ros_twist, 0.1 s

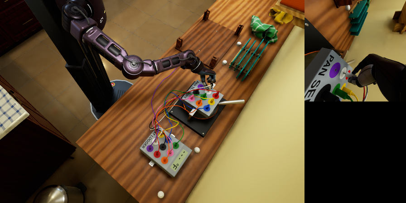R 697 -252 167, 33 -69 -65, 88 48 -6, 2, tips 14 28 105, 13 49 106, 5 37 55, -9 35 50, -18 34 45. Base. Camera 476 -764 942, -7 46 -89, 99 12 -2

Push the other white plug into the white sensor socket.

twist: {linear: {x: 0.000, y: 0.000, z: 0.000}, angular: {x: 0.00, y: 0.00, z: 0.00}}
gripper: {position: 0.000}
thumb: {thumb_x: 0.002, thumb_y: 0.022, thumb_z: -0.011}
index: {index_x: 0.004, index_y: -0.024, index_z: -0.015}
middle: {middle_x: 0.000, middle_y: 0.000, middle_z: 0.000}
ring: {ring_x: 0.000, ring_y: 0.000, ring_z: 0.000}
little: {little_x: 0.000, little_y: 0.000, little_z: 0.000}
cmd_vel: {linear: {x: 0.000, y: 0.000}, angular: {z: 0.00}}
